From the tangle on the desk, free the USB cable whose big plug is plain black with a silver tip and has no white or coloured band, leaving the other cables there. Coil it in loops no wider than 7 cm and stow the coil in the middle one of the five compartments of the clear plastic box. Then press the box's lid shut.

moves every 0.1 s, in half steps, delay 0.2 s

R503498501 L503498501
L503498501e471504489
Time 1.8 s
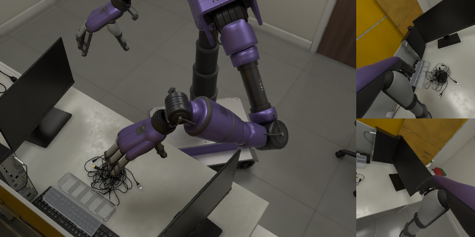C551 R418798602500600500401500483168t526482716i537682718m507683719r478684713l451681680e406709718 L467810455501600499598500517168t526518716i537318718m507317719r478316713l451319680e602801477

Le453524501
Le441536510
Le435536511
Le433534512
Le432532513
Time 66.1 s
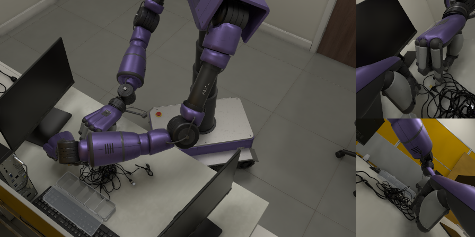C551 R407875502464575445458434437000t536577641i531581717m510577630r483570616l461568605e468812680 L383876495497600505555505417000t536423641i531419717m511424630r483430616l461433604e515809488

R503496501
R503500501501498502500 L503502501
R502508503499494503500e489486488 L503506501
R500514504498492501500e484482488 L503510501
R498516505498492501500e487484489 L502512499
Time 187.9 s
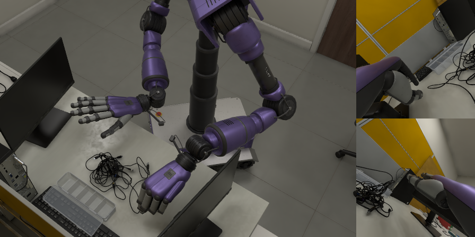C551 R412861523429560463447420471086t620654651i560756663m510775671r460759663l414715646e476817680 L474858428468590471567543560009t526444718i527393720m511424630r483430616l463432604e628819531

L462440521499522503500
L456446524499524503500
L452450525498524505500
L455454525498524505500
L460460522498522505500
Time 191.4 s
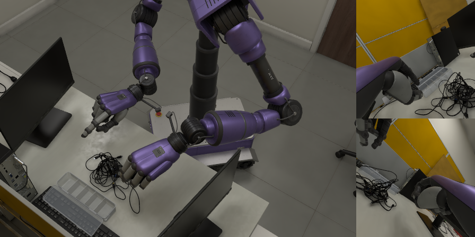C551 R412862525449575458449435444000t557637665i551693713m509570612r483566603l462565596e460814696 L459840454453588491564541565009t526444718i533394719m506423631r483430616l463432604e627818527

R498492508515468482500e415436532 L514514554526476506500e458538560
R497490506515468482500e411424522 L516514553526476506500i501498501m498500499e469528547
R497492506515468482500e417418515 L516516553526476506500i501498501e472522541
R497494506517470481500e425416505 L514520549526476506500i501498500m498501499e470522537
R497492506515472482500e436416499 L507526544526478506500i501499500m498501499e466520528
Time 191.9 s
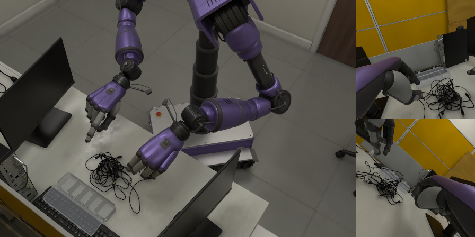C551 R412862527470586459459450424000t557637665i551693713m509570612r483566603l462565596e439798704 L462843467448585499545529584009t526444718i535394720m504423631r483430616l463432604e624825550

R498492505516472484500e442416491 L502532536525480504500e463520521
R498492505515474485500e449414483 L500532532523482503500e463520512
R501494502513476486500e452406472 L499532526521482504500i500498500e463520507
R503496501511478487500 L497532523518484504500e463520504
R502496499511482487500 L495530519517486502500e463520500
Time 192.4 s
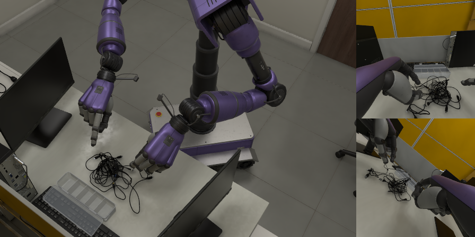C551 R413863528490594467475466409000t557637665i551693713m509570612r483566603l462565596e425778702 L462851477442581505525511596008t526444718i537394720m503424630r483430616l463432604e621828562

R502502495509486491500 L496522514513492502500e467518493
R508510489507490492500e493422435 L500512509507496501500e471516489
R516516488508492493500e505440435 L502508508506496499500e472516486
R521514488506492494500e510446435 L501508506505496502500e471514489
R515510485505494497500e514468444 L500508504505496502500e472514491
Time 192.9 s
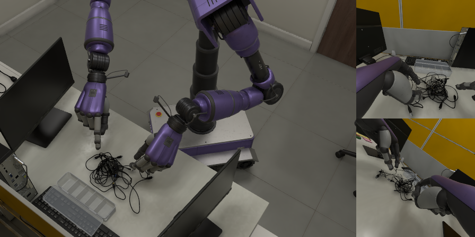C551 R414866526502596474485474405000t557637665i551693713m509570612r483566603l462565596e420756690 L461856480440579508516502599009t526444718i537394719m503424630r482430616l463432604e619829566

R512514480e524508457
R517514481e526534472 L501498502
Re517534486
R507502501
hold
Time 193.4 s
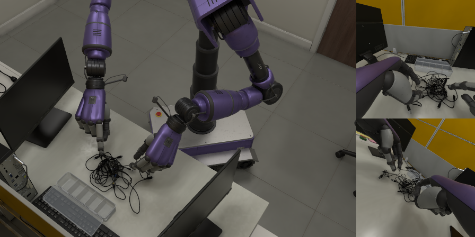C551 R416869521505597477488478403000t557637665i551693713m509570612r483566603l462565596e423756681 L460857481439579509514500599009t526444718i537394719m503424630r482430616l463432604e618829566

R510498506
hold
hold
hold
R511496503
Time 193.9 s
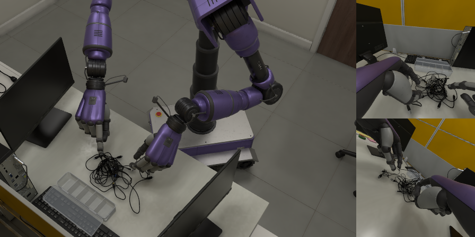C551 R416869521504597476487477404000t557637665i551693713m509570612r483566603l462565596e423756682 L460857481439579509514500599009t526444718i537394719m503424630r482430616l463432604e618829566

hold
hold
hold
R513508499e515530494 L498506501e478512480
R516520491e526554490 L494514501e481512470
R518528488e534564488 L489518501e481512467
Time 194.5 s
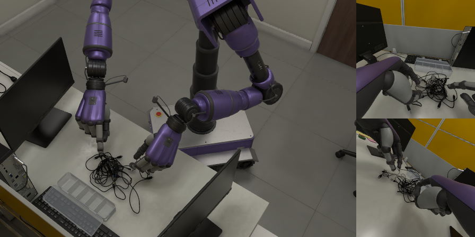C551 R416869521504597476487477404000t557637665i551693713m509570612r483566603l462565596e424757681 L460857481439579509514500599009t526444718i537394719m503424630r482430616l463432604e619829565

R515526485e536564487 L489516501e480510465
R514522488497502502500e537562488 L492514502e480510465
R513522490e536560491 L492514502e480510465
R509520492e535550489 L491516500e480510465
R508518493e533542486 L491516500e480510465
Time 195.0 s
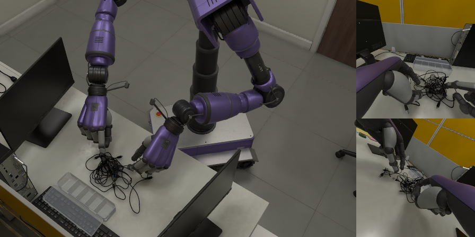C551 R418877516505597476487477404000t557637665i551693713m509570612r483566603l462565596e432771679 L457862481439579509514500599009t526444718i537394719m503424630r482430616l463432604e620828559

R508516493e531538485 L490516503e480510465
R509516495e532534484 L492514502e479510466
R507516496i499499499e534534483 L492514502e479508466
R505516497e533532481 L492512502e479508466
R507516496e535530480 L497508502
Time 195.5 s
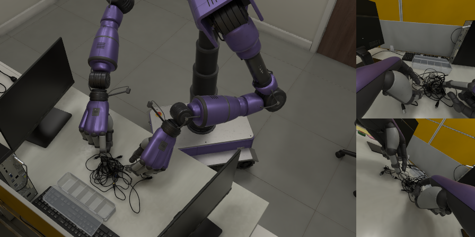C551 R419883514505597475487476404000t557637665i550692713m509570612r483566603l462565596e438779676 L454867482439579509514500599009t526444718i537394719m503424630r482430616l463432604e620827552

R507514496e534528479 Li498499501m501500500
R508506498e527520483 Li496499501m502500500
Ri501500501 Li496499500m502500500
hold
R505496504
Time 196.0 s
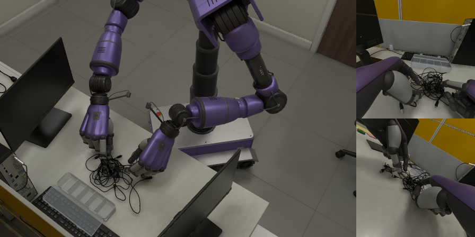C551 R419886512505597475487476404000t557637665i550693712m509570612r483566603l462565596e442783674 L453868482439579509514500599009t526444718i534392720m505424630r483430616l463432604e620827551

Li501500500m499500500
Ri500499500
Lm498500500
hold
Li500499500m498500500
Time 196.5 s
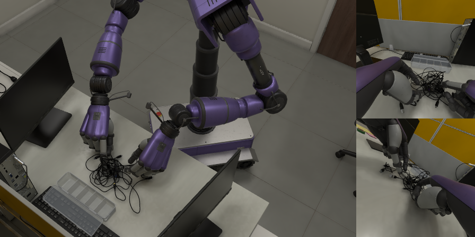C551 R419887512504597475487475404000t557637665i551692712m509570612r483566603l462565596e442783674 L453868482439579509514500599009t526444718i535393720m505424630r483430616l463432604e621827551

Lt500498500m499500500
L500500500t500494500i500503500m499500500e479510479
L500502500i500502500e481508470
L500504500t500495500i500502500e482508471
Lt500495500i500503500
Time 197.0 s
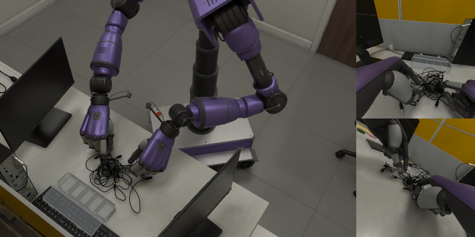C551 R419886512504597475487476404000t557637665i551692712m509570612r483566603l462565596e442783674 L453868482439579509514500599005t526440718i536395720m504424630r483430616l463432604e621827549

Ri499500500 Lt500495500
Lt500495500i500503500
Lt500495500i498503500m501500500
Ri500499501 Lt500495500i497503500m502500500
Lt500495500i496504500m503500500
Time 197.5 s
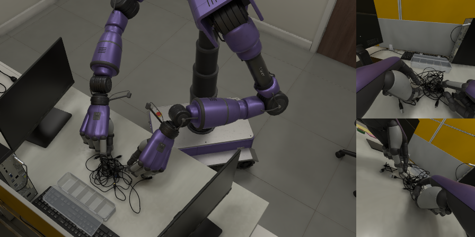C551 R419887512504597475487476404000t557637665i550692712m509570612r483566603l462565596e442783674 L453869482439579509514500599000t526432718i536398720m504424630r483430616l463432604e621826547

Lt500495500i497504500m503500500
Lt500495500i498505500
L509498500t500495499i498506499m502500500
L519496501i499507499e500496475
L528496501t501497499i499506499m502500500e512488464
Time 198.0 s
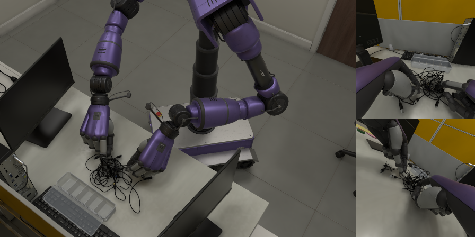C551 R419886512504597475487475404000t557637665i550692713m509570612r483566603l462565596e442783674 L453869482439579509514500599000t526427719i532402721m508424630r483430616l463432604e622826547

L531496501t503487496i501513496m501500497r500500497l500499498e515486462
Ri500500499 L530498500t504475492i503522492m501501494r500500495l501500495e511490471
L528496501t504468488i504529488r500500495l501499495e505492481
L528496501m501500494r500500495l501499496e502496487
L530496500t503469488i502529488m501500494r500499495l501499496
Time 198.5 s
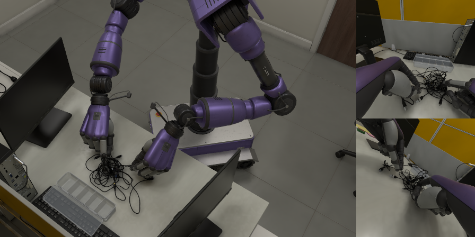C551 R419887512504597475487476404000t557637665i550692712m509570612r483566603l462565596e442783674 L459868482439579508514500599000t526427719i531404721m510425626r483430612l463431601e631820543

L530498500m501500494r500499495l501499496
L529498502m501500495r500499495l501499496
Ri500500501 L529496502m501500495r500499495l500499496
L530496500m500500495r500499495l500499496
L527496499m500499496r499499495l500499496
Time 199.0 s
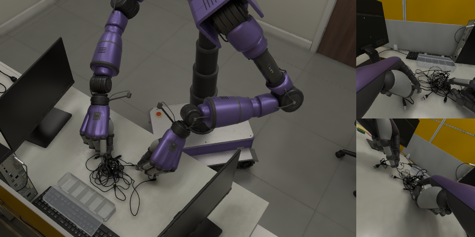C551 R419887512504597475487476404000t557637665i550692712m509570612r483566603l462565596e442783674 L467867482439579509514500599000t526426718i531405721m511425617r483429605l463429594e638815545

Ri499499500 L528498501m500498497r499498497l500499497
L519498501m500498498r499498498l500498498
L510500501m500498498r500497498
Ll500499499
Lr499498499
